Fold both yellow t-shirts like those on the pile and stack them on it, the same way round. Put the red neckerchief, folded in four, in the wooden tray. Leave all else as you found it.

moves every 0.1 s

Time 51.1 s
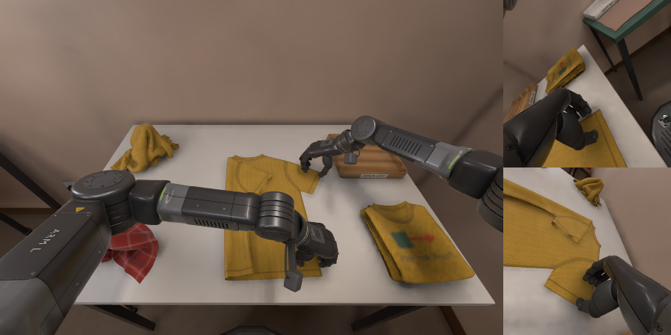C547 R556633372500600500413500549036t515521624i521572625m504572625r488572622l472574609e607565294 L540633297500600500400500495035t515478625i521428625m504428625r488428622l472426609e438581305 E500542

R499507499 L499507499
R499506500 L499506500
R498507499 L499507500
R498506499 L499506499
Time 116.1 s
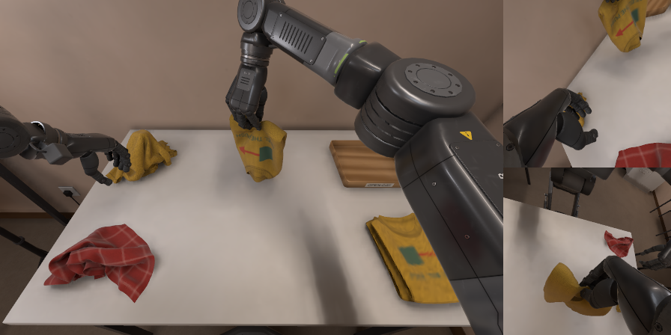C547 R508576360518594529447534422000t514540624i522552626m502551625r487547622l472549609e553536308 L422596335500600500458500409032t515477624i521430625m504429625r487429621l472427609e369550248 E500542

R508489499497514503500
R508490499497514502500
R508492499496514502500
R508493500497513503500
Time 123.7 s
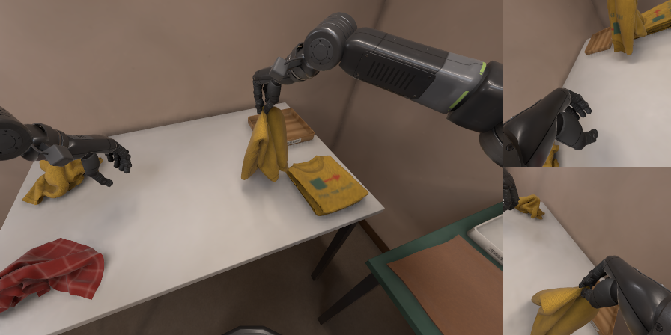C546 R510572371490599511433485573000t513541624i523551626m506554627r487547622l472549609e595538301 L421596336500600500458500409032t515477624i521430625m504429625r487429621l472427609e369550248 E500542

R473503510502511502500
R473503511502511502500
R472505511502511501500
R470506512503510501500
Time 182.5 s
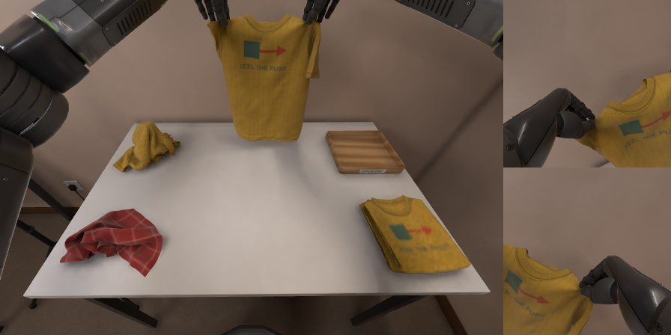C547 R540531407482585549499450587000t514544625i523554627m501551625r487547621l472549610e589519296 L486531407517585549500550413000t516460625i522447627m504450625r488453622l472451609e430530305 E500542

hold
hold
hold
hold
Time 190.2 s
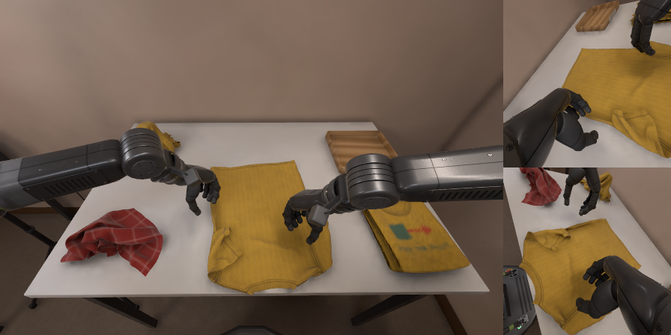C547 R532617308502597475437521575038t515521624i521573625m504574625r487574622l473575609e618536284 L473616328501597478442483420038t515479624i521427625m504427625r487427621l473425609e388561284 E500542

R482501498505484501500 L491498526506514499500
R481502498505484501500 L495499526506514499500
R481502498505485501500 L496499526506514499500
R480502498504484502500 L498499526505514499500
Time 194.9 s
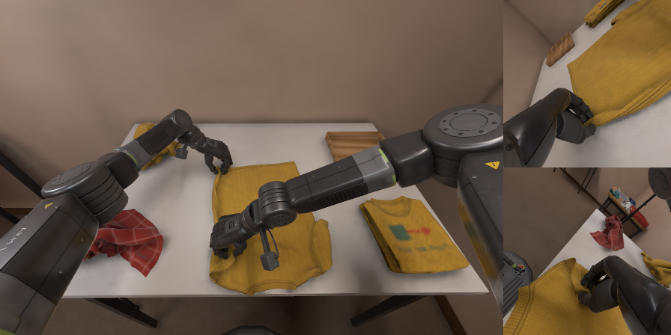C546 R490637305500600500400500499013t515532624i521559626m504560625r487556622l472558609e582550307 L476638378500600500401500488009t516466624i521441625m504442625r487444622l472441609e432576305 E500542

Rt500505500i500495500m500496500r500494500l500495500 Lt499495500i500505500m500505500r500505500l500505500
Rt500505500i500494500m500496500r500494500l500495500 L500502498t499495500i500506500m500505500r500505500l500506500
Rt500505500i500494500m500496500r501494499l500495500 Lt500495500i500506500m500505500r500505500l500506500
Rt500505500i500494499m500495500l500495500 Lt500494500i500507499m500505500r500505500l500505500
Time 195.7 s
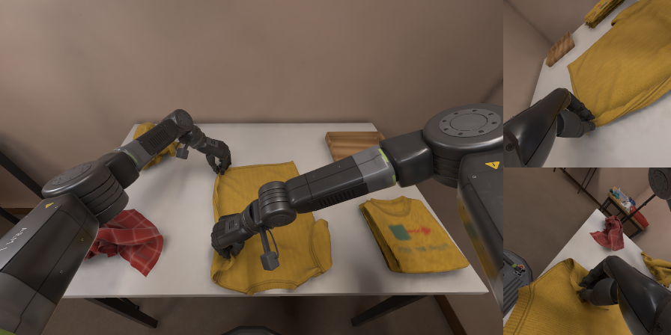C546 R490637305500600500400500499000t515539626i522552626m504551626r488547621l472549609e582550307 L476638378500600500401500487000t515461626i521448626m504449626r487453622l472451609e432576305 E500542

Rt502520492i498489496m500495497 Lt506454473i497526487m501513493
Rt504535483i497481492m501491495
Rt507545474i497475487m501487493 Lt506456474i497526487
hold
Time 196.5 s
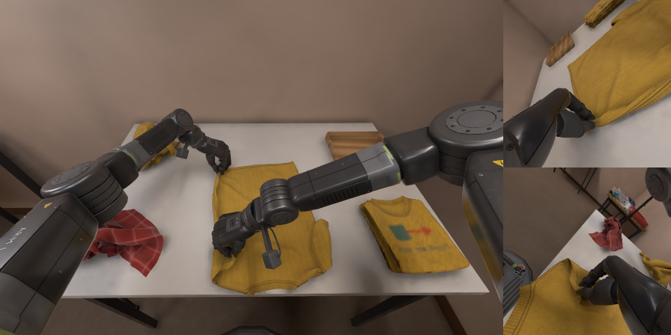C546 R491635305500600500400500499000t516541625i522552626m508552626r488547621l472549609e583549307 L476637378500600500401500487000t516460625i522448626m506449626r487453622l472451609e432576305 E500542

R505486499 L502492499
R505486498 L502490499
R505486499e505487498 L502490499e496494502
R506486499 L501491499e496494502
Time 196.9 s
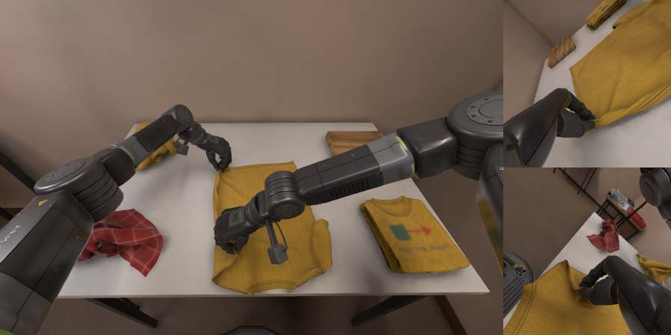C547 R493628304500600500400500499000t516541625i522552626m508552626r488547621l472549609e585544305 L477633378500600500401500487000t516460625i522448626m506449626r487453622l472451609e430574305 E500542

R505487499 L501492499
R503491499
L501497498
hold
R500499499
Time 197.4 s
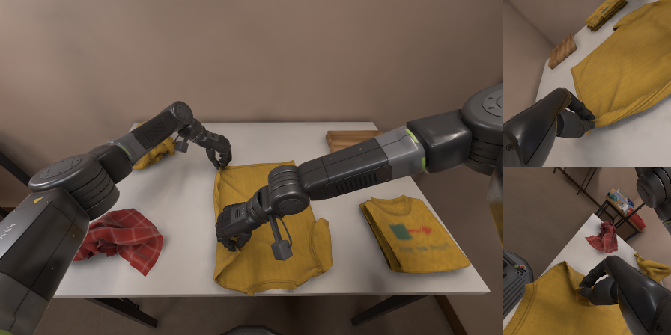C547 R494626304500600500400500499000t516541625i522552626m508552626r488547621l472549609e587541304 L477632377500600500401500487000t516460625i522448626m506449626r487453622l472451609e429572305 E500542

hold
hold
hold
L501498498
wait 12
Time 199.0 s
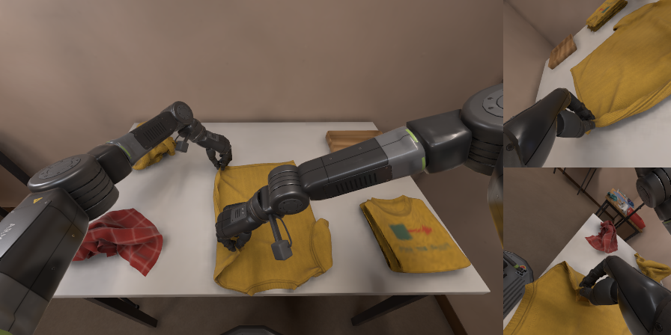C547 R494626304500600500400500499000t516541625i522552626m508552626r488547621l472549609e587541304 L477632377500600500401500487000t516460625i522448626m506449626r487453622l472451609e429572305 E500542

R503497499 L501498499
R505495500500499500500 L502496499
R509493500 L504493499
R512492500500498500500 L505492499
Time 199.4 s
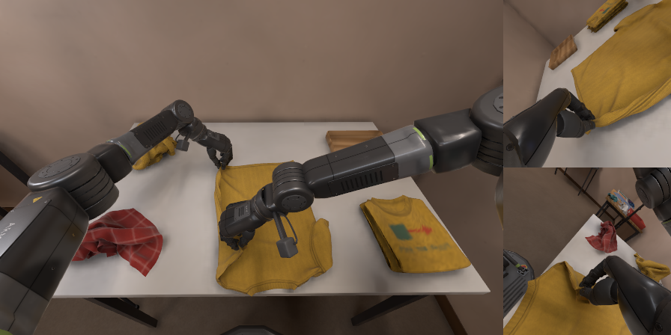C547 R497624304500600500400500498000t516541625i522552626m508552626r488547621l472549609e589540303 L478630377500600500401500487000t516460625i522448626m506449626r487453622l472451609e429572305 E500542

R516492501 L506493499
R518493502500498500500 L506494499
R520496501500498500500 L507495499
R520499501500497500500 L508497500
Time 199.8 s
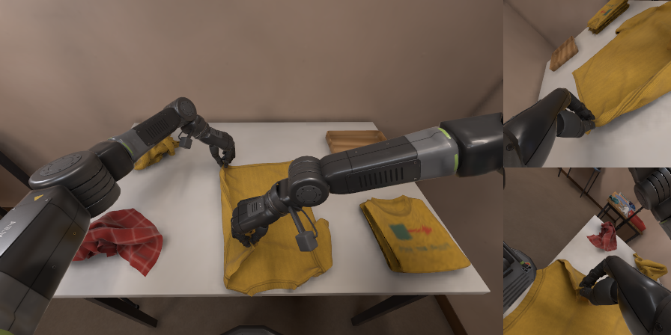C547 R504622305500600500400500495000t516541625i522552626m508552626r488547621l472549609e597541300 L481629377500600500401500488000t516460625i522448626m506449626r487453622l472451609e430571306 E500542

R520503501500497499500 L508498500
R519504501500497499500 L508499499500501500500
R519505501500497500500e516508491 L507499499
R518506501500497500500e516508491 L508500499500501499500
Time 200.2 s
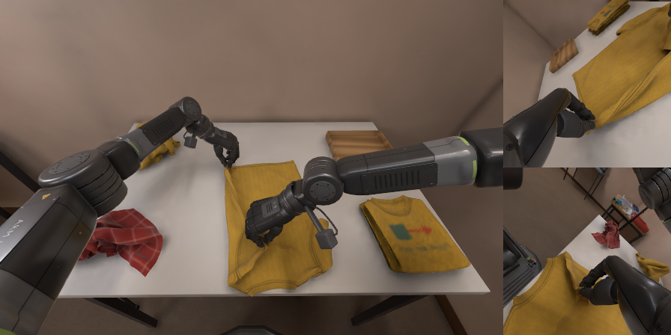C547 R512624306500600500400500490000t516541625i522552626m508552626r488547621l472549609e604544296 L484629378500600500401500488000t516460625i522448626m506449626r487453622l472451609e433571307 E500542

R518509502500497500500e513510492 L508502500500501498500
R516511502500496500500e512512493 L508505500501502497500
R515512502500496501500 L508507500501501496500
R515513501500496502500 L507508500501501496500
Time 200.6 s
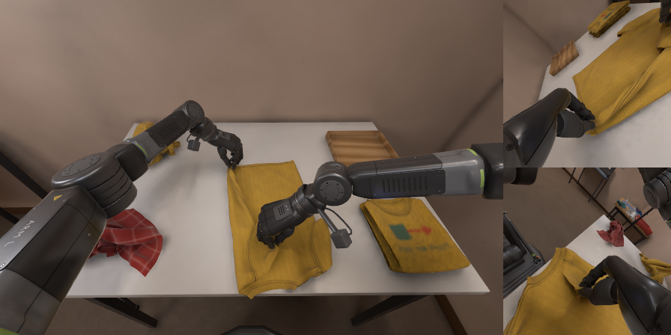C547 R518629307499600500401499485000t516541625i522552626m508552626r488547621l472549609e609549293 L487631378504600500401504490000t516460625i522448626m506449626r487453622l472451609e437572307 E500542

R513512501499497504500 L506507499500501496500
R511511501499497505500 L506506499500500496500
R509509501499498505500 L504506499501500496500
R506506500500499503500 L503504499501500497500
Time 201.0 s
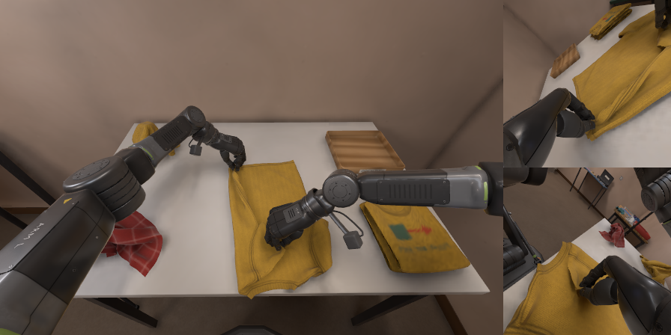C547 R522633308493600498402493482000t516541625i522552626m508552626r488547621l472549609e614556289 L490634378509600501401509491000t516460625i522448626m506449626r487453622l472451609e440575307 E500542

R502502499500499502500 L500502498
R500500499
hold
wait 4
R498498499 L499499499
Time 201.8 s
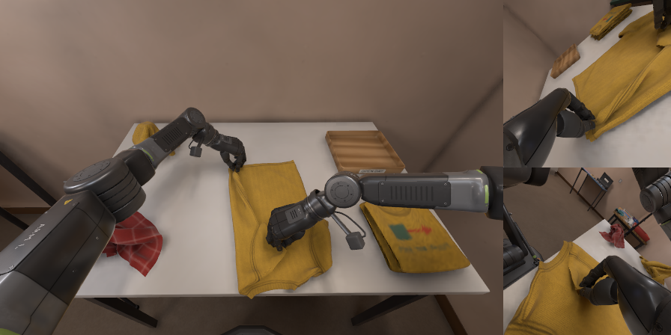C547 R523634308492600498402491481000t516541625i522552626m508552626r488547621l472549609e615558288 L490635378510599501401510491000t516460625i522448626m506449626r487453622l472451609e440575306 E500542

hold
hold
hold
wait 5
R500500499i497475488m497487493r500501500 L499498498500500499500t505457475i496525487
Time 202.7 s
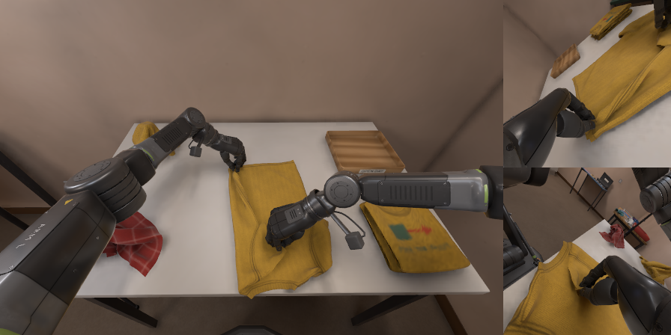C547 R522634308492600498402492481000t516541625i522552626m508552626r488547621l472549609e615557288 L490635378510599501401510491000t516460625i522448626m506449626r487453622l472451609e440575306 E500542

R501500500500500499500t503529485i498484493m497493496r499506501l499505501 L499498498500500498500t503469484i498515493m499505495r500494501l499495501
R501500500t501504496i499505499m497506498r499514501l498514501 L500498499500500497500t500495495i499495499m498490499r499486501l498487501
R501499500t499484499i500517499m498511498r500518501l500521500 L500498499t499515499i498484499m498485500r499479500l499479501
R501500499500500499500t499479500i496517499m498517499r500519501l501516500 L501497498500500498500t498520500i496483499m499486500r500485499l501481499
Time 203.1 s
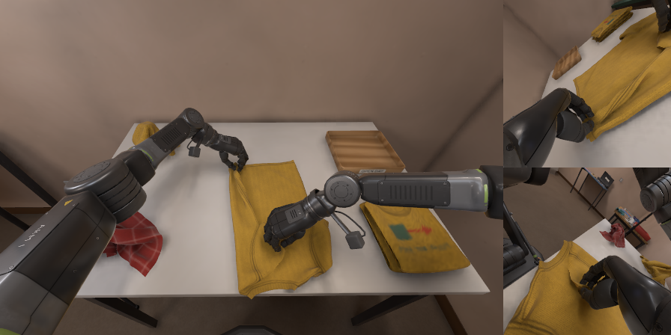C547 R523634308493600498402492481001t515541623i523557626m505557624r487559622l471561610e615557288 L490634378513599501401513491002t516459623i523443626m504441625r487441622l470439611e440576306 E500542

R501500499t500478501i498516499m499515501r500512499l501509499 L500497498501500497500t499522501i497484499m499487500r501492499l502489499
R501500499501500499500t500491501i498507500m499508501r500506499l501505499 L500498499501500497500t500509501i499493500m500493500r501494500l502496499
R501500499t500499500i499502500 L499499499500500497500i500499500
R501500499500500499500 L500498498500500498500t500499500r500497500
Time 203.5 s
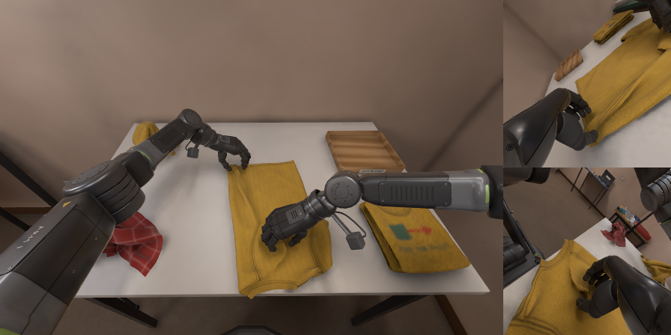C547 R524634308494600499402494481034t515522624i521571625m504571625r487571621l472572609e615557288 L490634378517599501402517491034t515478625i521429625m504429625r487430622l473428610e439577306 E500542

R501500499500500499500m500499500 L501498498500500498500
R501500499 L501497499501500497500t500499500
R501500499500500499500
hold
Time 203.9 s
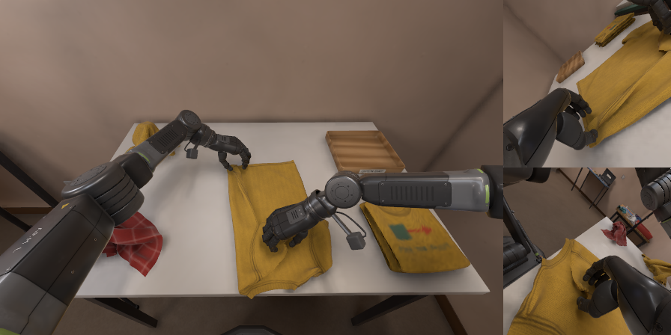C547 R524635308495600498402495481032t515523624i521571625m504570625r487571621l472573609e615557288 L491634378520598502402520491033t515477624i521430625m504429625r487429622l473428610e438577306 E500542

L499498498500500499500
hold
hold
hold
R500497499 L498498498500499499500
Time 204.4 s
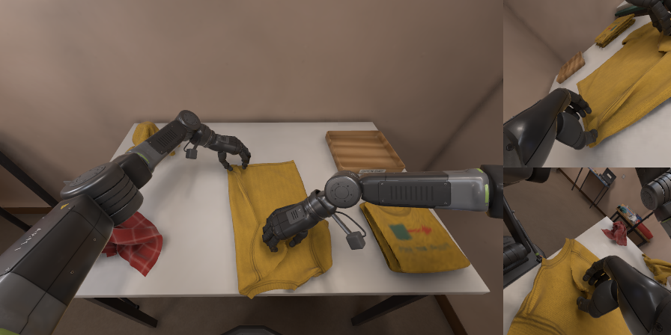C547 R524635308495600498402495481032t515523624i521571625m504570625r487571621l472573609e615557288 L491633378521598502403521491032t515477624i521430625m504429625r487429622l473428610e438577306 E500542

R500496499501501500500 L497497497500498497500
R501494499 L496496495501497495500
R502493499500502500500 L495494494501496493500
R503490499500503500500e503491497 L495495494501495492500
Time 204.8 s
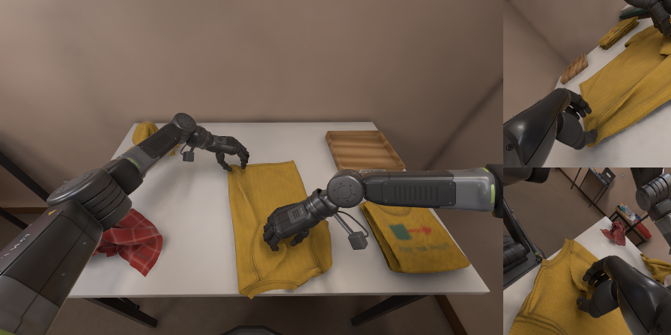C547 R525633308495600499402495482032t515523624i521571625m504570625r487571621l472573609e616556287 L490633377525597503404525488032t515477624i521430625m504429625r487429622l473428610e431580303 E500542

R505488499500503499500 L496496495501495492500
R508487500500505498500 L499499496501496495500
R512486500500506498500 L501501498
R515485500500507498500 L503501499
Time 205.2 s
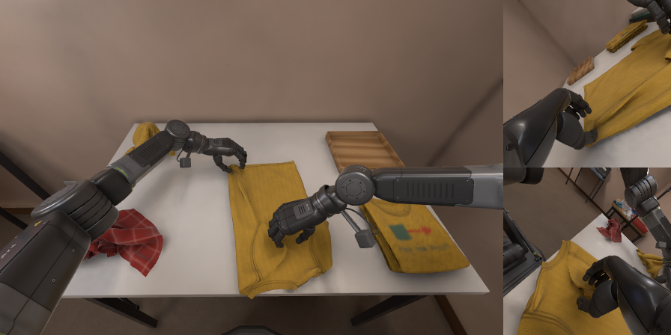C546 R528629309497600499401497488032t515523624i521571625m504570625r487571621l472573609e619551285 L489632376533594506407534483032t515477624i521430625m504429625r487429622l473428610e425584301 E500542

R517485500500508497500 L504501500
R518485500500508497500 L505501499
R517486501500507498500 L506501499
R517487503500506499500 L508501499
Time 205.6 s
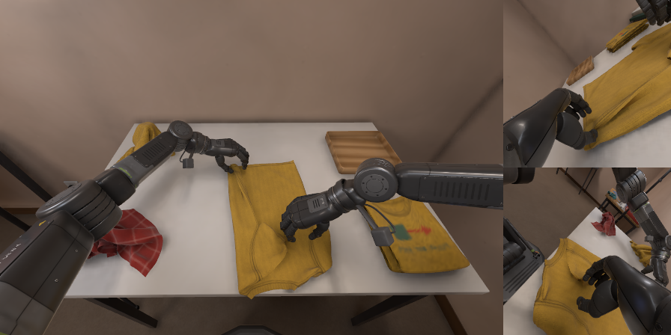C546 R535623309500600500400500498032t515523624i521571625m504570625r487571621l472573609e624548278 L491633376533594506407534483032t515477624i521430625m504429625r487429622l473428610e427584301 E500542

R516487506500507500500 L509500500
R517488507500507500500 L511499500
R516488509500507500500 L512499500
R516489510500507499500e507494489 L513499499
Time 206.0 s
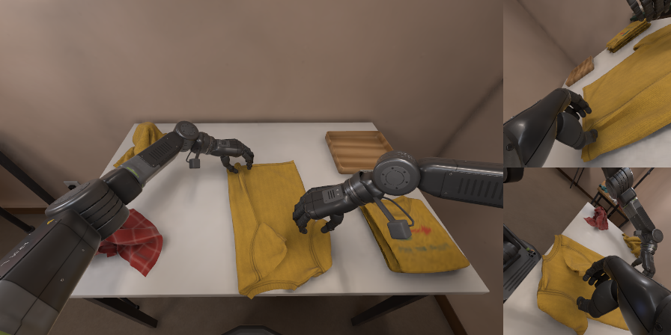C546 R542619312500600500400500508032t515523624i521571625m504570625r487571621l472573609e628547272 L495633377533594506407533483032t515477624i521430625m504429625r487429622l473428610e430584302 E500542

R516491510500506499500e505495491 L512499500
R515492511500507500500e505497491 L512499500
R515493512500507500500 L513498501
R515495512500507500500 L513499500
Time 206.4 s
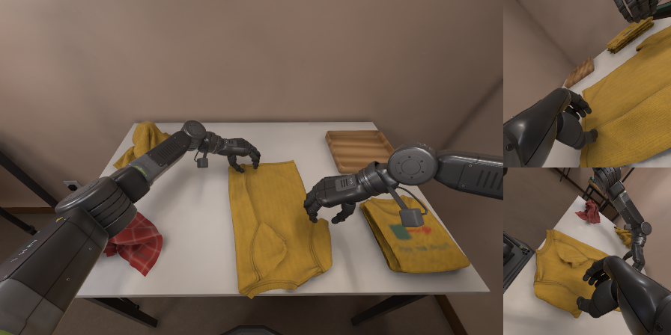C547 R549615317500600499402500519032t515523624i521571625m504570625r487571621l472573609e630545268 L501633377533594506407533483032t515477624i521430625m504429625r487429622l473428610e434584303 E500542

R515496513500507500500 L514499500e513495504
R514496514500508500500 L513499500e513495503
R513495515500508499500 L511498501e512496503
R512495516500507499500 L509498500
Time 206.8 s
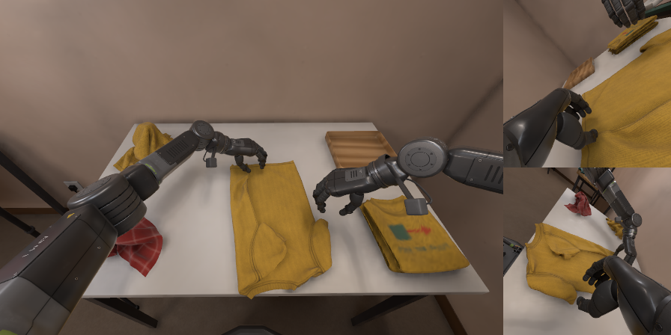C546 R555614323500600499404500529032t515523624i521571625m504570625r487571621l472573609e631545266 L507633378533594506407534483032t515477624i521430625m504429625r487429622l473428610e438583304 E500542

R511495516501506499500 L505497500
R510494517501505500500 L504492499
R509494517500505500500 L503489499
R507495516500504500500 L502487499
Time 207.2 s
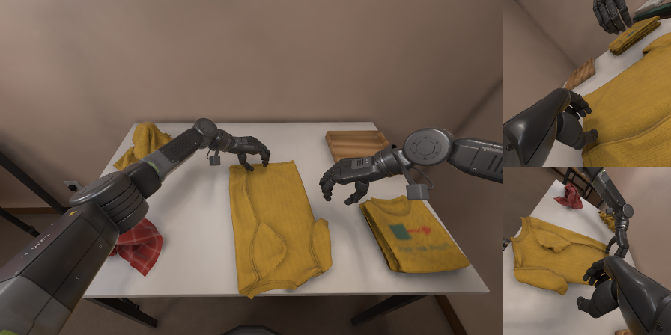C547 R560612330500600499407500537032t515523624i521571625m504570625r487571621l472573609e631545266 L509631378533594506407533483032t515477624i521430625m504429625r487429622l473428610e439582304 E500542

R505495514500504500500 L501487499
R504496511 L500489498
R502496508500502500500 L499491498
L499495499
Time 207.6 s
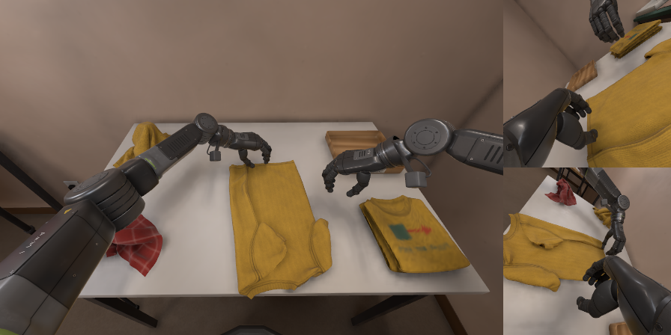C547 R562611335500600499408500540032t515523624i521571625m504570625r487571621l472573609e630545268 L509627378533594506407533483032t515477624i521430625m504429625r487429622l473428610e437580305 E500542

R499498500 L499497499
hold
L499498499
R499499499
R499499500 L497496497500501500500
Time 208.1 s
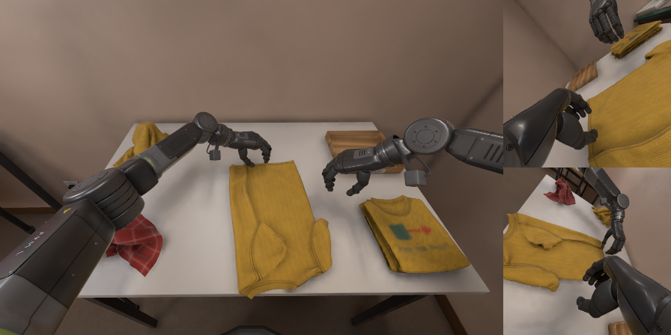C547 R562611336500600499409500541032t515523624i521571625m504570625r487571621l472573609e630545268 L509627378533594506407533483032t515477624i521430625m504429625r487429622l473428610e437580305 E500542

R499499503 L494492493500501501500
R499499506501498500500 L489486488500502503500
R499499509501497499500 L485480483499503505500
R499499512500497499500 L482476477499503506500
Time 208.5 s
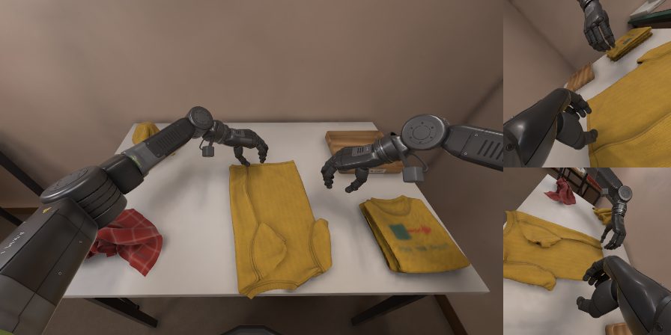C547 R562611338500600500408500539032t515523624i521571625m504570625r487571621l472573609e629545270 L506622374529595505406530485032t515477624i521430625m504429625r487429622l473428610e430578304 E500542

R499498515500497500500e491498514 L482475472499504507500e466481496
R499499515500496500500 L485478468499504508500
R499498515500496500500 L491484467498504508500
R499500515500496500500 L497492465498504508500
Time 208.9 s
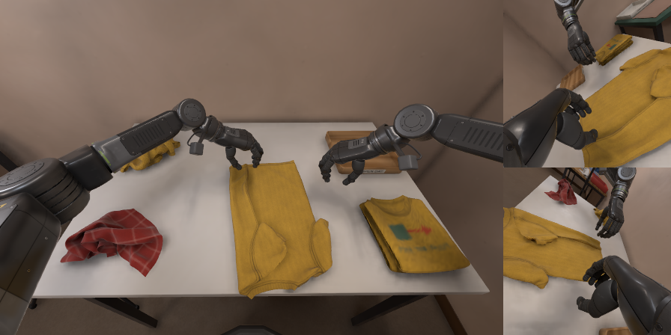C547 R562611345500600499406500533032t515523624i521571625m504570625r487571621l472573609e626545276 L500614360518598502402518490032t515477624i521430625m504429625r487429622l473428610e417571302 E500542

R498499515501497500500 L501496465499505507500
R498501514500497500500 L503498463499505506500
R497500514500497500500 L506498461499504505500e489492497
R497501514500497500500 L508499460500504505500e492490498
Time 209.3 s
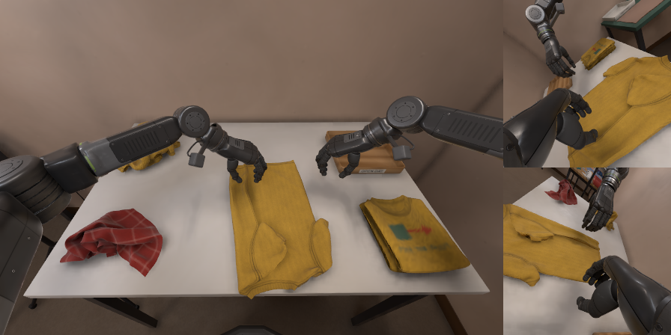C547 R561611351500600499404500529032t515523624i521571625m504570625r487571621l472573609e622546281 L501613345509600501401509496032t515477624i521430625m504429625r487429622l473428610e411568300 E500542

R496502513501497500500 L512499459500504506500
R495502512501497499500 L515498460500504505500
R496503510500498499500 L517499462499504505500
R496501508500498500500 L515499468499503504500
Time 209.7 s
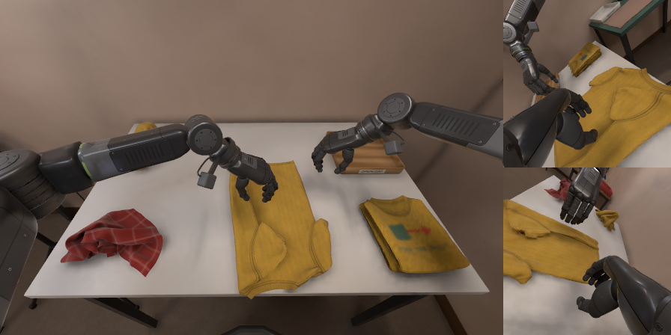C546 R560613357500600499403501526032t515523624i521571625m504570625r487571621l472573609e617548286 L507614330502600500400502501032t515477624i521430625m504429625r487429622l473428610e411565301 E500542

R497501506 L512499476499502503500
R498500503 L507499485
L503499492500501500500
hold
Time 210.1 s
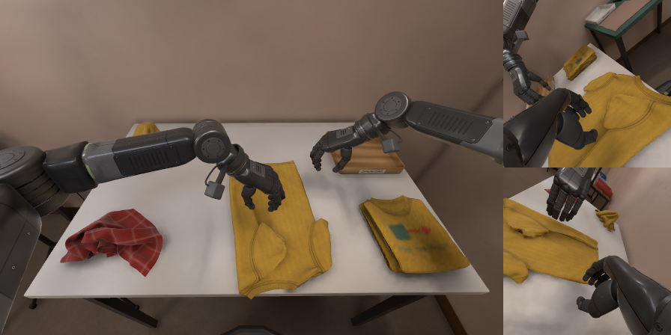C546 R559613358500600499403500525032t515523624i521571625m504570625r487571621l472573609e616549287 L510613325500600500400500503032t515477624i521430625m504429625r487429622l473428610e413564301 E500542

hold
L499499499500500500500
B501500500
B508500500
R499499500 B519500500
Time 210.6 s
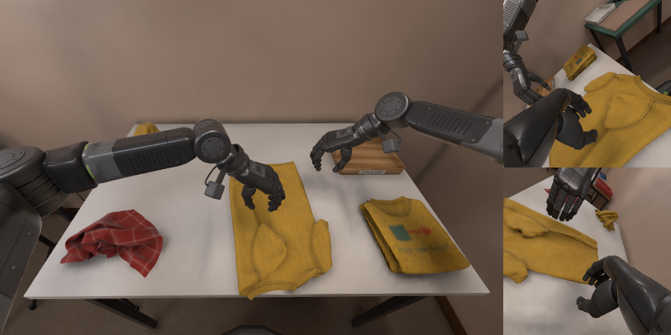C546 R559613359500600500403500525032t515523624i521571625m504570625r487571621l472573609e616549288 L510613325500600500400500503032t515477624i521430625m504429625r487429622l473428610e413565302 E500542

B528500500
B526500500
B514500500
hold
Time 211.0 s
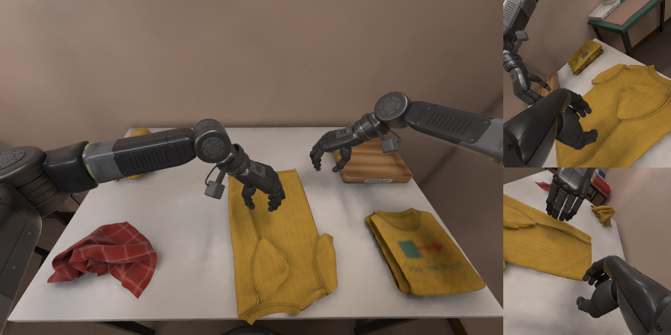C547 R559615357500600498403501525032t515523624i521571625m504570625r487571621l472573609e616549284 L510614324500600499400500503032t515477624i521430625m504429625r487429622l473428610e413564298 E500542

hold
hold
hold
hold
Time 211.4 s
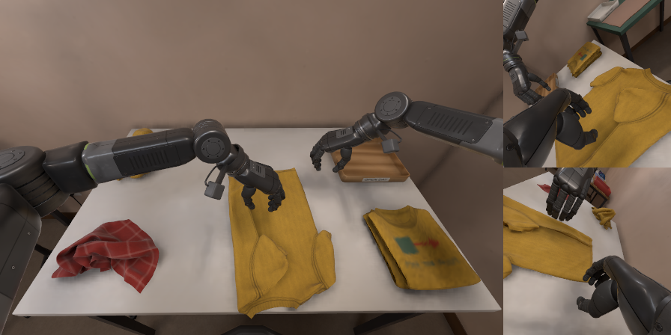C546 R559613359500600500403500525032t515523624i521571625m504570625r487571621l472573609e616549288 L510613325500600500400500503032t515477624i521430625m504429625r487429622l473428610e413564302 E500542

hold
hold
hold
L499498498
